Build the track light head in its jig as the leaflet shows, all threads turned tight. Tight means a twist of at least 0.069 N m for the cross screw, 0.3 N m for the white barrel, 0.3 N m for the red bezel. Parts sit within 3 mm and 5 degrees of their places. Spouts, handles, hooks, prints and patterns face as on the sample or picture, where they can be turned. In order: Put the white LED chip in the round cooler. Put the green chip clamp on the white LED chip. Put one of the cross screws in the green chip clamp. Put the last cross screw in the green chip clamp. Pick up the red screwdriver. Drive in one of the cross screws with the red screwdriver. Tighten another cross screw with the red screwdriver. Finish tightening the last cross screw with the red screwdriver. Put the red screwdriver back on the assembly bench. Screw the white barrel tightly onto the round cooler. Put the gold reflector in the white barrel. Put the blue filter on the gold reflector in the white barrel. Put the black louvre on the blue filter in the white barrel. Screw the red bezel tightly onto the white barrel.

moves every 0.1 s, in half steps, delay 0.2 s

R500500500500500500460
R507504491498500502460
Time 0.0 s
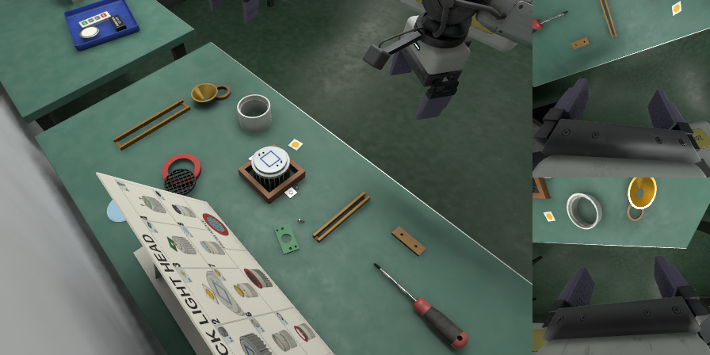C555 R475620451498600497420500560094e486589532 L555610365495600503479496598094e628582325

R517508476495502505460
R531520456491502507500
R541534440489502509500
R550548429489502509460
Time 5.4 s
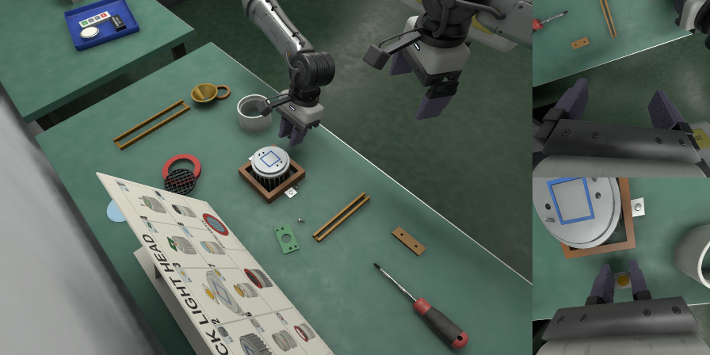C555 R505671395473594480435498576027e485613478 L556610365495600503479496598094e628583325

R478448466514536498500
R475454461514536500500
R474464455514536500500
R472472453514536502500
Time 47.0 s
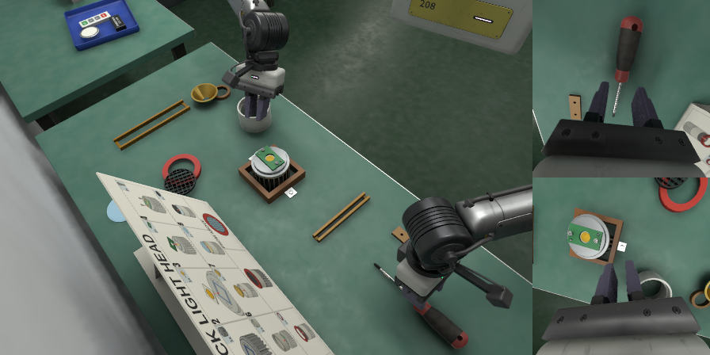C555 R485651396482591462409500543017e465594489 L559666299513598484423500437038e631606327

L514540482e502514500
L510540485
L507538491
L501532496
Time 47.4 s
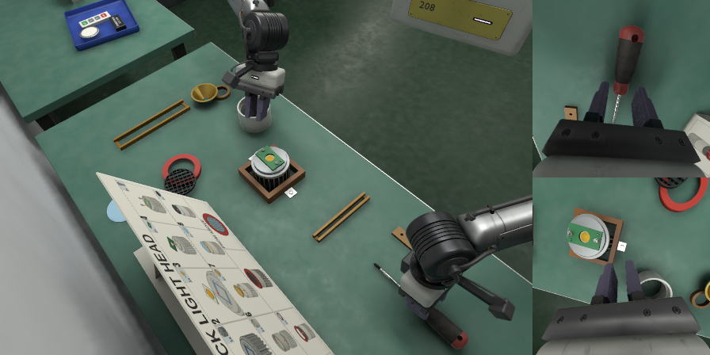C555 R486652396482591462410500543017e465594489 L562672296514598484423500437038e632608327

L502528500
L500520500
L500510500
hold
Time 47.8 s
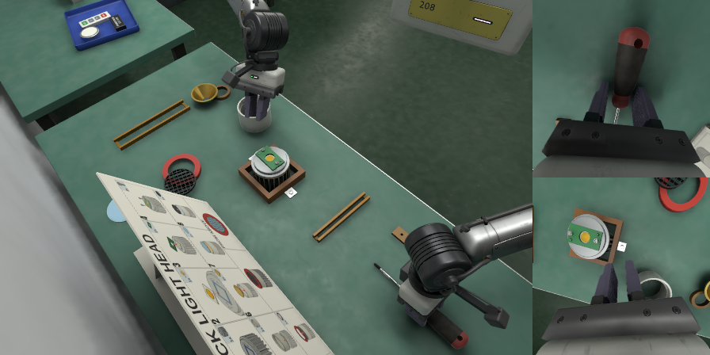C555 R485651396482590462410500543017e465594489 L563679296513598484423500437038e631612327

hold
L500500500500500500462
hold
hold
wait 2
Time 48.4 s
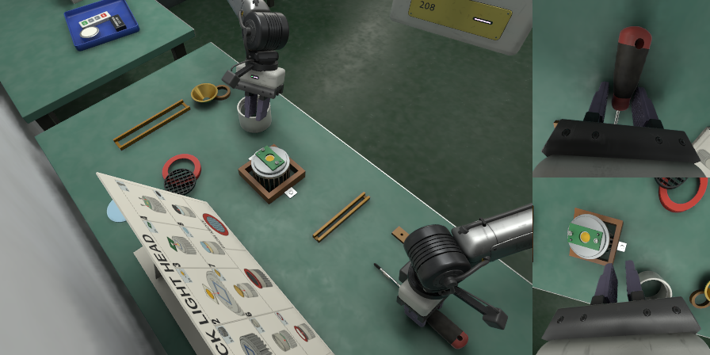C555 R485651396482590462409500543017e465594489 L563680295513598484423500437037e631613327

hold
R502500500502502498529 L500498500
R505496491504510487500 L500484502500502502500
R510488483507518477500 L498470502500506504500
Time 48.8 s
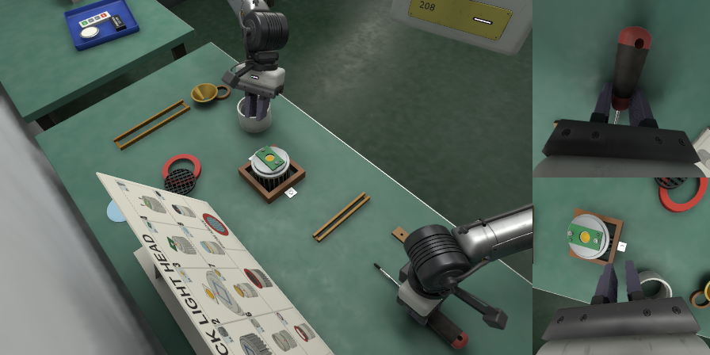C555 R485651396482591462410500543017e465594489 L563680295513598484423500437028e631613327

R516476470508524471500 L492462503499518508500
R520466463510526470500 L489462507500528514500
R523454457513526472500 L484460518500536518500
R524448453513526472500 L481456523498538518500e533476492
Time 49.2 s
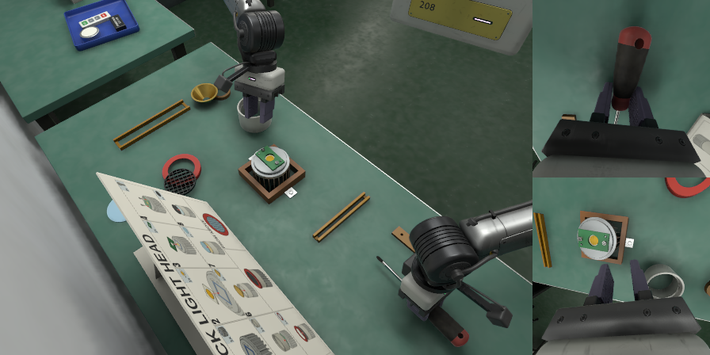C555 R488648392492595468417511555034e465593485 L562674296508598483417497444028e634610327

R526442448515526474500 L477454529496538517500
R524440449515526474500e512468438 L476454531494536517500
R524440451517526476500e516468436 L472460536494536517500
R524440451517526476500e518470437 L470460538492536517500
